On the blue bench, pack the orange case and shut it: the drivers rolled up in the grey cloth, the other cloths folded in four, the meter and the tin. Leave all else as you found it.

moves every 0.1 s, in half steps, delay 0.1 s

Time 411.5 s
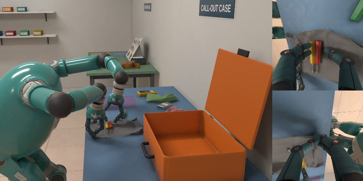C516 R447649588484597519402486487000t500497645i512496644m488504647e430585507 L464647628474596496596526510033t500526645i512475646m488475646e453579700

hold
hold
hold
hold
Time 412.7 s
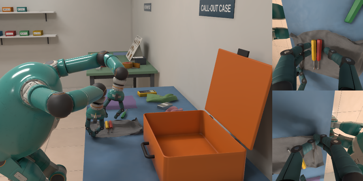C516 R447649588484597519402486487000t500497645i512496644m488504647e430585507 L465641629475597497596526509033t500526645i512475646m488475646e452576700

L504476528497522486500
L502476534497526484500
L502476534499526484500
L502478534499526486500
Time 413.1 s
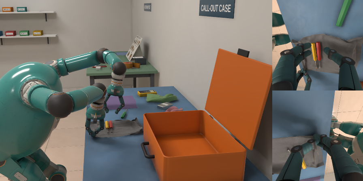C516 R447649588484597519402486487000t500497645i512496644m488504647e430585507 L466636634482598498598517495033t500526645i512475646m488475646e451572706

L502480532499526486500
L503486520499516490500
hold
L500500500
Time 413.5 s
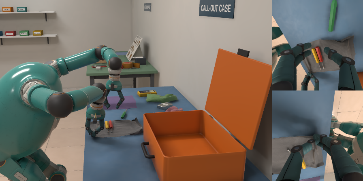C516 R447649588484597519402486487000t500497645i512496644m488504647e430585507 L467631641492600499597507478033t500526645i512475646m488475646e448569712

hold
hold
L502500504500514500500
L504500508500530498500
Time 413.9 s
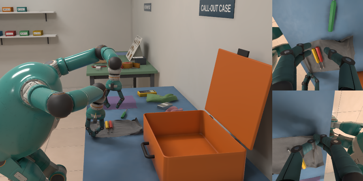C516 R447649588484597519402486487000t500497645i512496644m488504647e430585507 L467631641492600499597507477033t500526645i512475646m488475646e448569712

L505500510498534498500
L506498508498534498500
L504498508500534498500
L504498508500534498500
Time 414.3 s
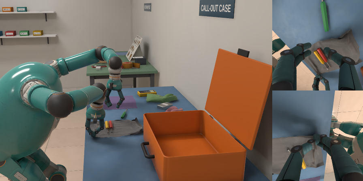C516 R447649588484597519402486487000t500497645i512496644m488504647e430585507 L468631643494600500588506453033t500526645i512475646m488475646e448570714

L505500510498534498500
L505500510498534496500
L503498510500534496500e496494508
L504498508500534498500
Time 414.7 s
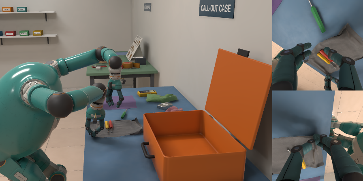C516 R447649588484597519402486487000t500497645i512496644m488504647e430585507 L469631645496600501573503431033t500526645i512475646m488475646e448571715

L504498508498532498500
L505498510498532498500
L505498510500534498500
L504500508500534498500
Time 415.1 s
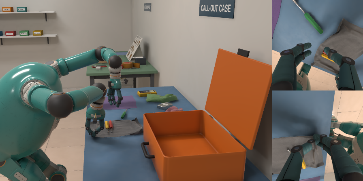C516 R447649588484597519402486487000t500497645i512496644m488504647e430586507 L470630647498600501553502415033t500526645i512475646m488475646e447571717

L504500508498534496500
L504500508498534496500
L506500508500534498500
L506502506500534500500
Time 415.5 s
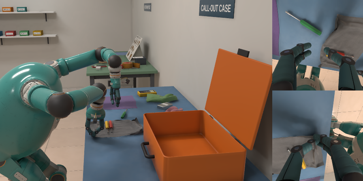C516 R447649588484597519402486487000t500497645i512496644m488504647e430586507 L471630649500600500529500404033t500526645i512475646m488475646e447572719

L506504506500534500500
L508504506500532500500
L508504506500532500500
L506506506500534500500
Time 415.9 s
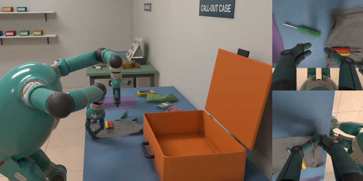C516 R447649588484597519402486487000t500497645i512496644m488504647e430586507 L472631650500600500504500400033t500526645i512475646m488475646e447574721

L506506506500534500500
L506504506500534500500
L506504506500534500500
L506504506500534500500
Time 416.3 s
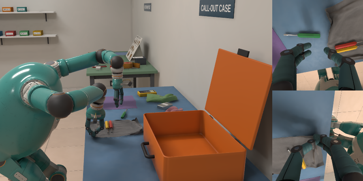C516 R447649588484597519402486487000t500497645i512496644m488504647e430586507 L473632652500600500477500403033t500526645i512475646m488475646e447576722

L506504506500534500500e500500500
L508504506500534500500
L508504506500534500500
L506506506500534500500
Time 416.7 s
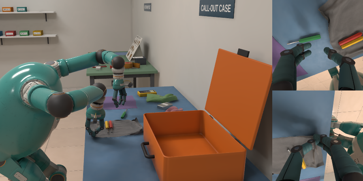C516 R447649588484597519402486487000t500497645i512496644m488504647e430586507 L475633653500600500453500412033t500526645i512475646m488475646e447577722

L506504506500534498500
L506504506500532500500
L506508506500534500500
L506510506500536500500
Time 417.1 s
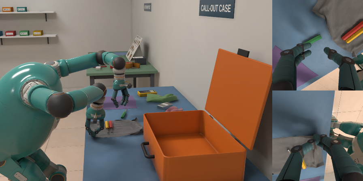C516 R447649588484597519402486487000t500497645i512496644m488504647e430586507 L476634654500600500432500427033t500526645i512475646m488475646e447579723

L506510506500536500500
L506512506500536500500
L506512504500538500500
L506510504500538498500
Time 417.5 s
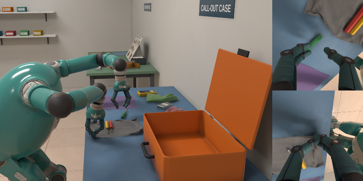C516 R447649588484597519402486487000t500497645i512496644m488504647e430586507 L477637656500600500414500449033t500526645i512475646m488475646e447581724

L506510504502536498500
L504512506502536500500
L504514506500536500500
L506512506500536500500e498502506
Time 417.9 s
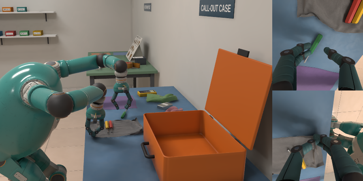C516 R447649588484597519402486487000t500497645i512496644m488504647e430586507 L478639657501600500403501475033t500526645i512475646m488475646e447583725

L506510504500538500500
L506510504500538500500
L506512504500536500500
L506510504500534500500
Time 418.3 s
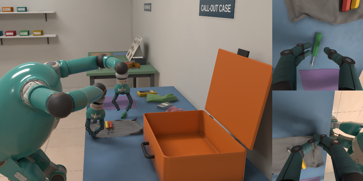C516 R447649588484597519402486487000t500497645i512496644m488504647e430586507 L480642658501600500400501504033t500526645i512475646m488475646e447584725

L504506504500520500500
L500502502500506500500
hold
hold
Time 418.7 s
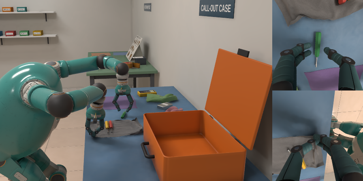C516 R447649588484597519402486487000t500497645i512496644m488504647e430586507 L480643659501600500401501516033t500526645i512475646m488475646e447585726

L500508500
L502516502
L502520504
L502518504
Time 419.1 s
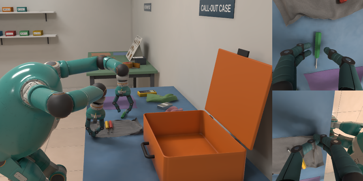C516 R447649588484597519402486487000t500497645i512496644m488504647e430586507 L480645659500600500401500516033t500526645i512475646m488475646e447586726

L500518502
L500518502
hold
hold
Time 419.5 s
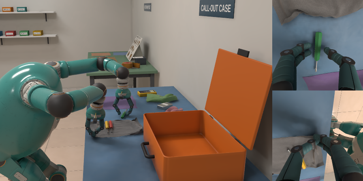C516 R447649588484597519402486487000t500497645i512496644m488504647e430586507 L480649659500600500401500516033t500526645i512475646m488475646e447589727

hold
L500500500
L500504500
hold
L500504502500500502500
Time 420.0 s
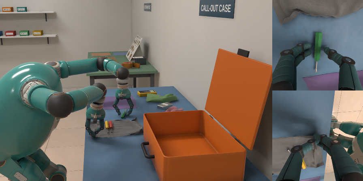C516 R447649588484597519402486487000t500497645i512496644m488504647e430586507 L480649659500600500401501516033t500526645i512475646m488475646e447589727

L500504502
L500504500
L500504500
L500506500
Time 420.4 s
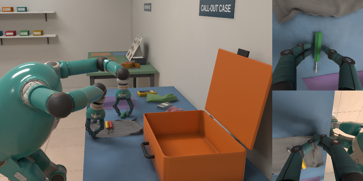C516 R447649588484597519402486487000t500497645i512496644m488504647e430586507 L480650660500600500401500516033t500526645i512475646m488475646e447589727

hold
L500504500500502500500
hold
L500500500500500500500
